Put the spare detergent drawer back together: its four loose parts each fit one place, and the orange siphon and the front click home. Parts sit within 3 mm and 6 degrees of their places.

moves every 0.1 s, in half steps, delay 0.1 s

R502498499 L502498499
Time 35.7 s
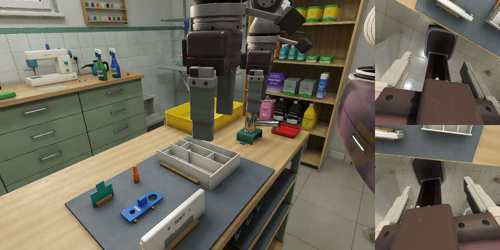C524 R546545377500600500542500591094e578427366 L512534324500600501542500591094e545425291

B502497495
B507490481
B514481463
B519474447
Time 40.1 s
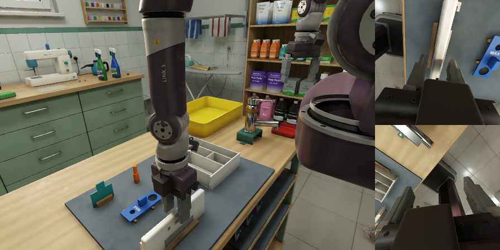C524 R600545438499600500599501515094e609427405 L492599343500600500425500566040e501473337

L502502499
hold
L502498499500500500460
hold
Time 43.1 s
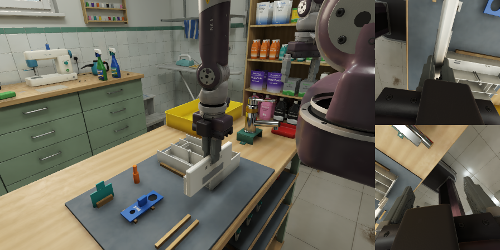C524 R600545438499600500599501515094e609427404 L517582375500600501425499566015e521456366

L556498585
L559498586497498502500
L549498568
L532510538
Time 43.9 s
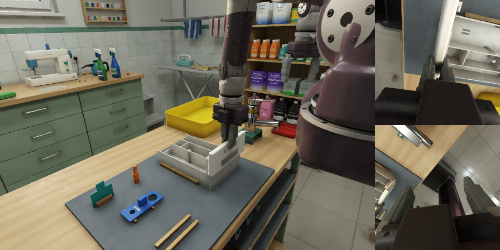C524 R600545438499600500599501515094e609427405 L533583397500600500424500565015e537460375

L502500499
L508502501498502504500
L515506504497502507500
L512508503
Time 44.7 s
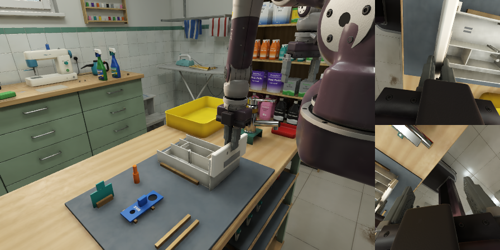C524 R601545438499600500599501515094e609427405 L535586398497600498425499566015e540463377

L498506494503500498500
L499508496505500496500
L499508498505500496500
L499504498
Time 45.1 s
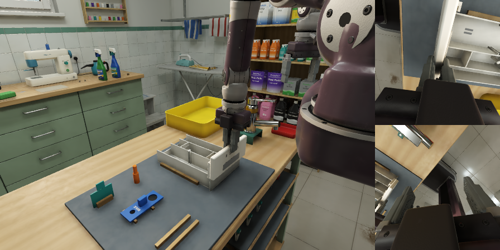C524 R600545438499600500599501515094e609427405 L534588397498600500425499566015e539464377

hold
R500498497
hold
hold
hold
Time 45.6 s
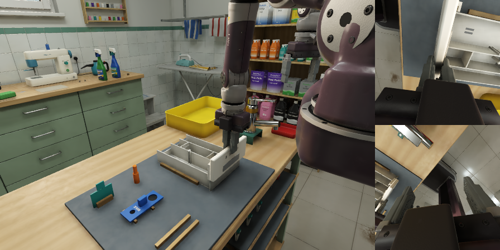C524 R600545438499600500599501515094e609427405 L534589397499600501425499566015e538465377

hold
L498498497
hold
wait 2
L500508497
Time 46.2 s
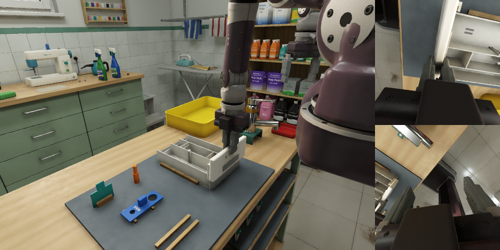C524 R600545438499600500599501515094e609427405 L534589397499600501425499566015e538464377

L500520497
L500534497
L499540498
L499540498
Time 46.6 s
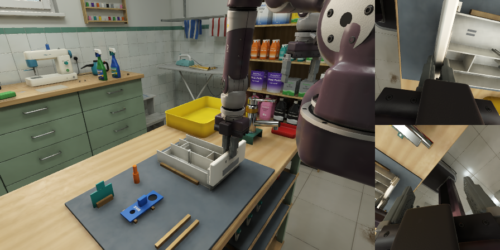C524 R601545438499600500599501515094e609427405 L534594397499600501425499566015e538468379

L500534497
L500524497
L500514497
L499512498
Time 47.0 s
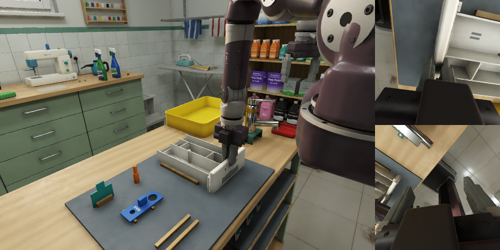C524 R600545438499600500599501515094e609427405 L534600397500600501425499566015e537475381

L499510498
L499500498
L499490498
hold
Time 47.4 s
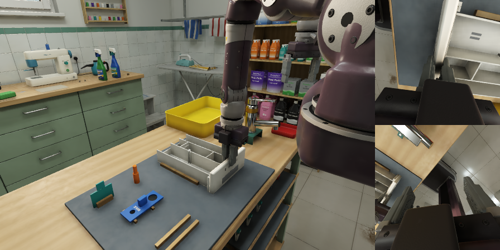C524 R600545438499600500599501515094e609427405 L534600397500600501425499566015e537475381

L499490498
L500492497
hold
hold
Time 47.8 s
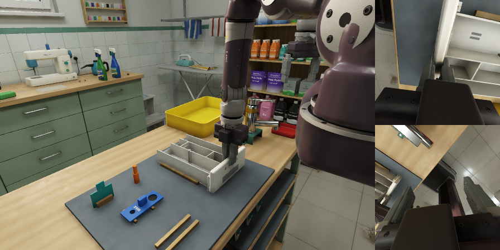C524 R601545438499600500599501515094e609427405 L534599397500600501425499566015e537474381

L498500501
L498504501503500500516
hold
L499500496
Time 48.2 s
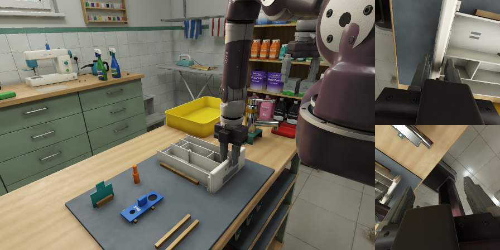C524 R600545438499600500599501515094e609427405 L534600397500600501425499566031e537475381

hold
L500498497
L499488498
L499474498
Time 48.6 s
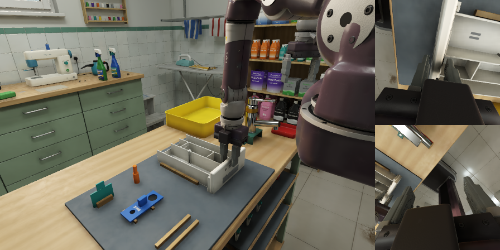C524 R600545438499600500599501515094e609427405 L534600397500600502425499566031e537475381

L493456497
L482448496
L457458494
L432476495
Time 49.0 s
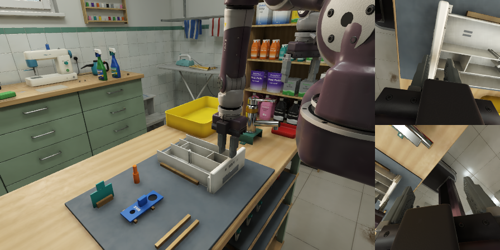C524 R601545438499600500599501515094e609427405 L531591397499600502425498566031e536467378

L413492496
L402502494497500500503
L398508495
L396508496
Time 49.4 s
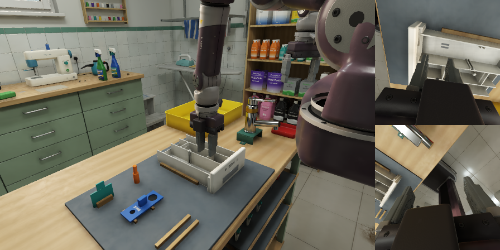C524 R600545438499600500599501515094e609427405 L512590397500600501425500566034e524467374

L397508493
L395506494
L395506494
L395506494
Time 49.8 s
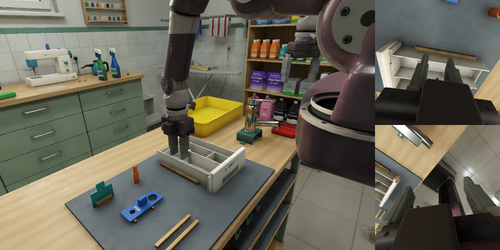C524 R600545438499600500599501515094e609427405 L490591396500600501425500566034e510472369

L395508494
L396508496501500502503
L400508495
L408506495
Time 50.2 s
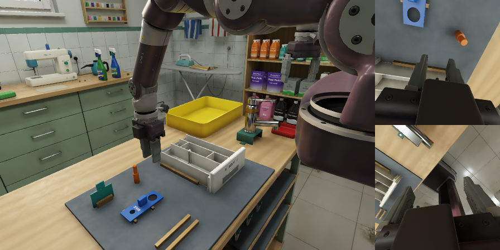C524 R600545438499600500599501515094e609427405 L468593395501600501425500566037e500480363

L430504496500500503500
L453504497
L479502498
hold
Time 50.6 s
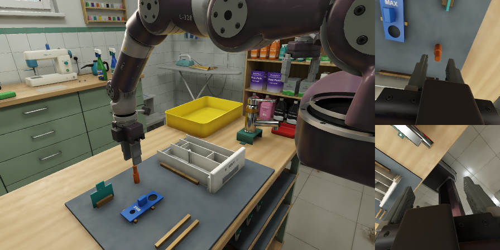C524 R600545438499600500599501515094e609427405 L455594394500600500425500566037e494490359

hold
L502498499500500500500
hold
L502504499
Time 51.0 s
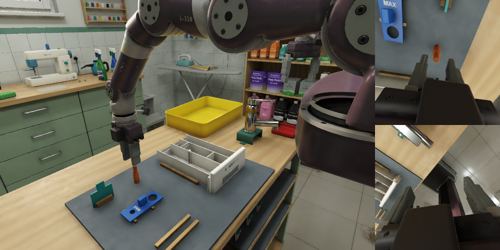C524 R600545438499600500599501515094e609427405 L455594394500600500425500566037e494491359

L503516500
L506532501
L507544503501500502500
L506542501
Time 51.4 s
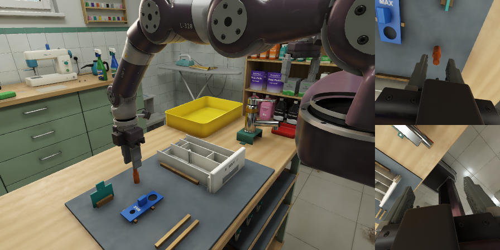C524 R600545438499600500599501515094e609427405 L456599395500600500425500566037e494494360

L504528499
L502514499
L502504499
L502500499
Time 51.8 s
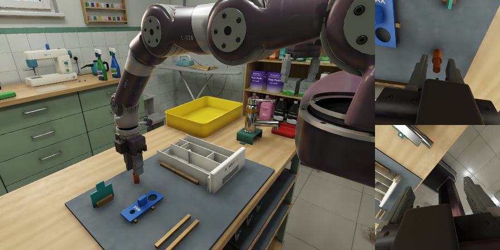C524 R600545438499600500599501515094e609427405 L456604395500600500425499566037e494500360

hold
L502498499500500500464
hold
L500498497
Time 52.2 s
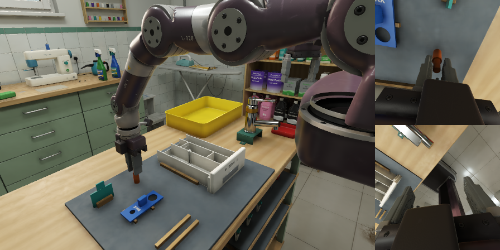C524 R600545438499600500599501515094e609427405 L456605395500600500425499566012e494500360

hold
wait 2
L502488499
L502474499
L504454502
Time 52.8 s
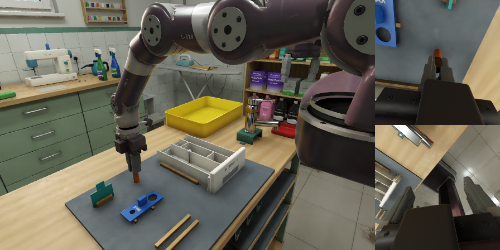C524 R600545438499600500599501515094e609427405 L456603395499600501425499566012e494500360

L513442505
L532442521
L554452538
L572462552
